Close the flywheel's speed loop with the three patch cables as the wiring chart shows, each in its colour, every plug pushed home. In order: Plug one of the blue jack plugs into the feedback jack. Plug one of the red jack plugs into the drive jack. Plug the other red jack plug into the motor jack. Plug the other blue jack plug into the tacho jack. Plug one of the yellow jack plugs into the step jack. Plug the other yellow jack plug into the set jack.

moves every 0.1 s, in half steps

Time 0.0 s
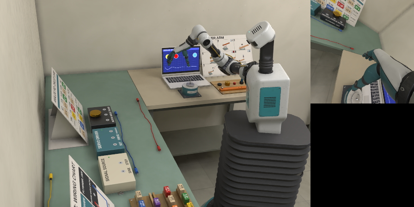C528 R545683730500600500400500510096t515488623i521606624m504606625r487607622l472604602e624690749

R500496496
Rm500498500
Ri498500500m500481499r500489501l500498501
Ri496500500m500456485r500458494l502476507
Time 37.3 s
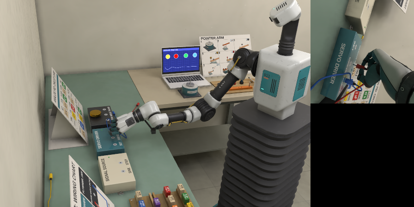C528 R457723602421548538457500410002t518534606i519557608m507545563r490543556l478542551e575710639

R504506499
R502506500
R502506501
R502508501
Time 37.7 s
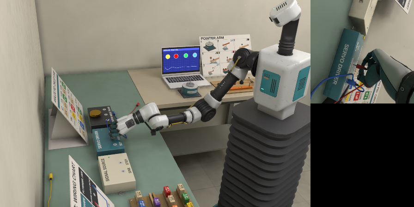C528 R457725602421548538457501410002t518534606i519557608m507545563r490543556l478542551e575711638

hold
hold
hold
R502502500t500506497i501494497m500500501r500500501
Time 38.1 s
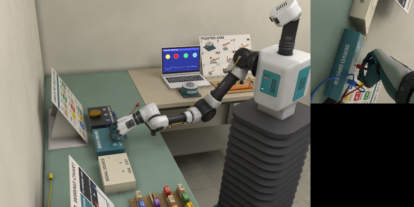C528 R457726602421548538457501410002t518534606i519557608m507545563r490543556l478542551e575711638

R502506500t501509495i502490495
R504510501499500502500t502513493i503487493
R505512505t502514492i503486491m500500499
R505514505t503516491i504484490r500500499
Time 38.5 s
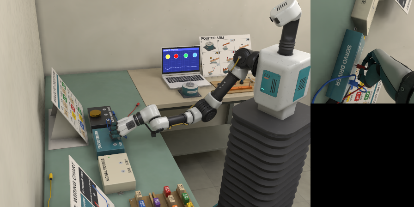C528 R457727602420547538457499410001t518535605i518557608m507545563r490543557l478542552e576711639

R503514505t503518490i504483489
R505516505t503518489i504482488l500500499
R506520507
R506522507
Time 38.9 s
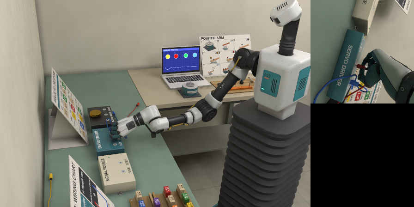C528 R457727602420546537457499410001t517535605i518557608m507545563r490543556l478542551e576711639

R503526505
hold
hold
R505516505
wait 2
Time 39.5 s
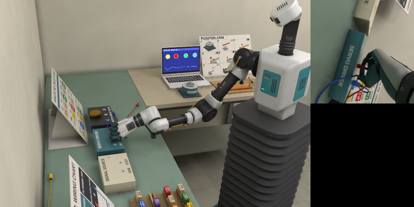C528 R457729602420547538457499410001t517536605i518558608m507545563r490543556l478542551e576711639

R503506505
R503498503
R502494501
R502490501
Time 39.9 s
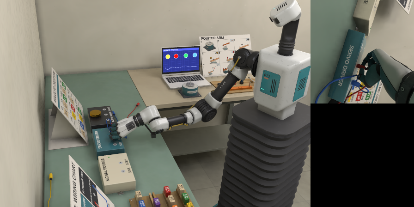C528 R457728602421548538457500410001t518535605i518557608m507545563r490543556l478542551e576711639

hold
hold
hold
R502494501t501509495i502490494
Rt499500500i500499500
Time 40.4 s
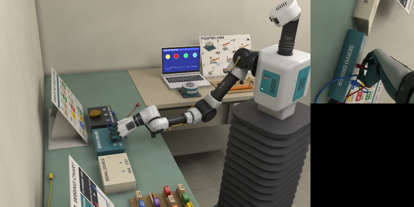C528 R457728602421547538457500410001t519535605i518557608m507545563r490543556l478542551e576711639

R502496500t500498500i500502500
R502498500t500495500i500504500
Rt500492501i499509499m500499503r500499502l500499501
R502498500t499492502i499509499m500499506r500497503l501498505
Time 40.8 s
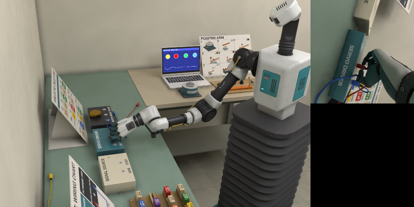C528 R457728602421547538457500410011t518528606i518565608m507544565r490542557l478541551e576711639

Rt499497501i499505500m500500506r500498506l501499504
Rt499500500i500501500m500500506r500499504l501498504
Ri500499500m500500505l501499504
R513484495m500500504r500500502l500500504
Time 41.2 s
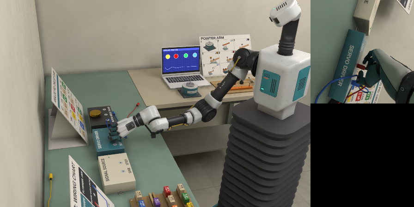C528 R457728602421547538457500410014t517527607i517567608m507544572r490540562l479539557e576711639

R532464486r500500502
R550438485500502500500r500500502
R565418494500506500500r500500502l501500501
R561426528498516499500r500500502
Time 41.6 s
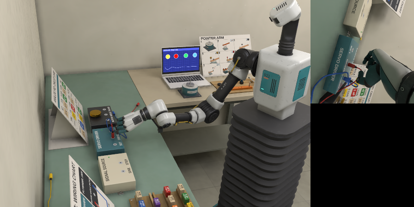C528 R467717600421547540455500411014t517527607i517567608m507544574r490540565l479539560e580713640

R546460575497530497500
R528492613495542497500
R519510625495546497500
R517514628495548497500
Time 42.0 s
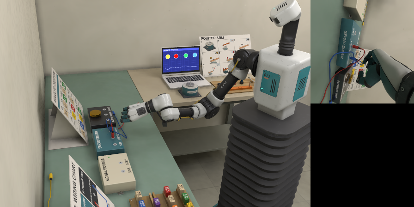C528 R473716622436551557433498426014t517527607i517567608m507544574r490540565l479539560e582714652

R517516628496546499500
R515516628496546499500
R515516628495546497500
R515514628495548497500
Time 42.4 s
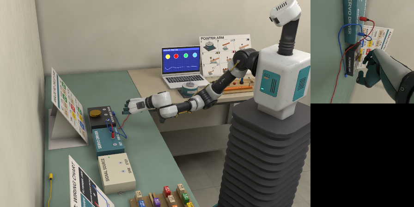C528 R476720648456554572414497450014t517527607i517567608m507544574r490540566l479539560e582709668

R516516630495548497500
R514516629495546497500
R514516630495546497500
R514516629495546497500
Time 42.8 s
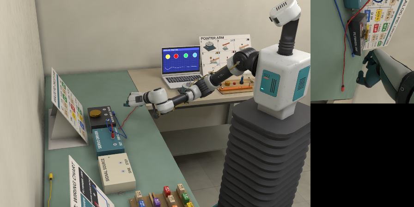C528 R480724674481558579402497479014t517527607i517567608m507544574r490540566l479539560e579699683

R515514628497546497500
R515516628495546497500
R515518628495546497500
R513522618495542497500
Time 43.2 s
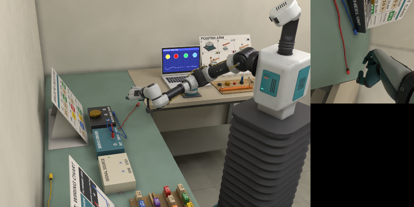C528 R484728699507561579400499510014t517527607i517567608m507544574r490540566l479539560e576688694

R511526602498536499500
R509532570498526499500
R506536533
R504532509500504500500
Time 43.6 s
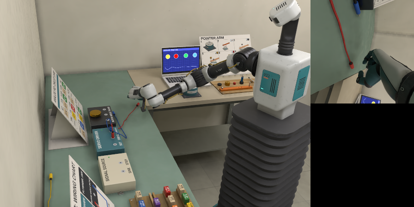C528 R485735712520562576403501525014t517527607i517567608m507544574r490540566l479539560e575687693

R502522500
R502512500
hold
R502500500
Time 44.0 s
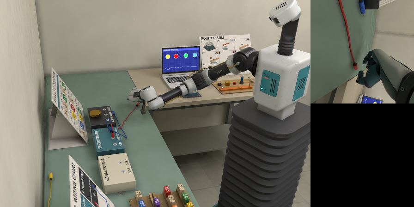C528 R486738712520562576403500525014t517527607i517567608m507544574r490540566l479539560e576690690

hold
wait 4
R500496498
hold
R501496498
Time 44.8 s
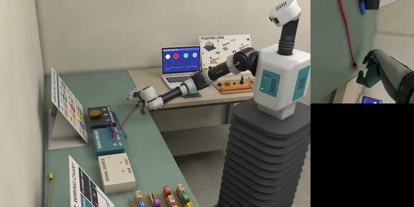C528 R485738712520562576403500525014t517527607i517567608m507544574r490540566l479539560e576691690

hold
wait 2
R502506500
R504516499502500500500
R504524499
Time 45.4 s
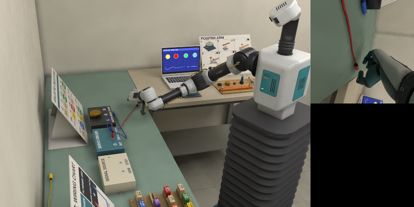C528 R485740712520562576403500525014t517527607i517567608m507544574r490540566l479539560e576692689

R503522497
R501514498
R502508500
hold
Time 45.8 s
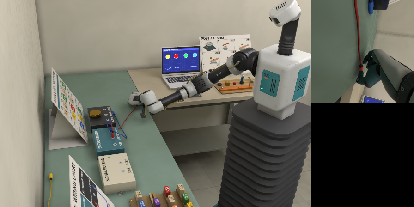C528 R486744712520561576403500525014t517527607i517567608m507544574r490540566l479539560e576695686

hold
R501496498
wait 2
Rt500505500i500495500
R502498500
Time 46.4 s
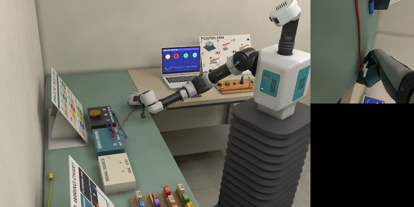C528 R485744712520561576403500525010t517529607i518565608m507544574r490540566l479539560e576695686

Ri500495500
Ri500495500
Rt500501500i500495500
Rt500502500i500495500
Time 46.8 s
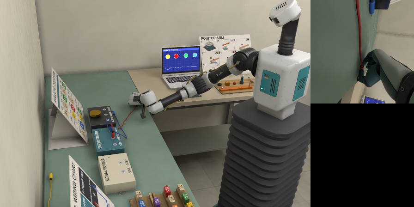C528 R485744712520561576403500525004t517532607i518559608m507544574r490540566l479539560e576695686

Rt500503500i500497500
Rt500501499i500498499
Rt501504497i501495497m500500498r500500498l500500498
Rt502507495i502492494m500500497r500500497l500500497
Rt502508496i502492495m500500497
